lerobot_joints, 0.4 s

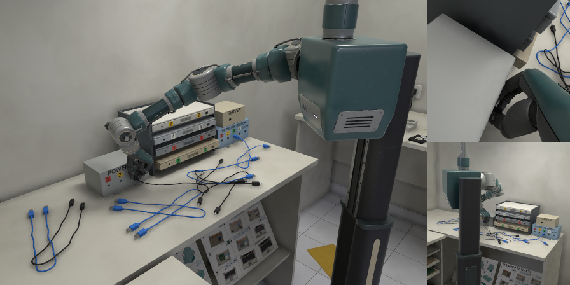R joints 71 36 -97 53 -110 87 -13, 603 -358 48, 28 -1 -96, -74 -64 -21, 8, tips 16 36 123, 24 59 125, 7 59 125, -10 43 56, -22 41 51. Torso joints 826. Base. Camera 423 787 639, -9 -92 -38, -99 10 -1
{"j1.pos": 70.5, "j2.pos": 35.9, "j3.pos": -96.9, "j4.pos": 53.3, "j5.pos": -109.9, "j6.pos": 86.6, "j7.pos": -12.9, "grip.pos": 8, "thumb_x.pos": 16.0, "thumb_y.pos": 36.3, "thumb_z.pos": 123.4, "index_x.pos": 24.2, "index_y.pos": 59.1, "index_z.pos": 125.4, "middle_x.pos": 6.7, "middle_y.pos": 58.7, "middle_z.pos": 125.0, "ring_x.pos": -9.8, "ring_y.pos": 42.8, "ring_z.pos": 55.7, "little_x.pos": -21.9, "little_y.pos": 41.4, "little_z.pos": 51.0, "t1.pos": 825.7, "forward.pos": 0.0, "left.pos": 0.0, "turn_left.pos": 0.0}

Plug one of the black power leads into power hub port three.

{"j1.pos": 70.5, "j2.pos": 36.2, "j3.pos": -96.9, "j4.pos": 54.2, "j5.pos": -109.9, "j6.pos": 86.8, "j7.pos": -12.4, "grip.pos": 14, "thumb_x.pos": 16.2, "thumb_y.pos": 32.7, "thumb_z.pos": 122.6, "index_x.pos": 24.5, "index_y.pos": 62.8, "index_z.pos": 124.6, "middle_x.pos": 5.3, "middle_y.pos": 61.6, "middle_z.pos": 124.4, "ring_x.pos": -10.3, "ring_y.pos": 42.3, "ring_z.pos": 56.0, "little_x.pos": -21.6, "little_y.pos": 41.4, "little_z.pos": 51.0, "t1.pos": 825.7, "forward.pos": -0.2, "left.pos": 0.2, "turn_left.pos": 0.0}
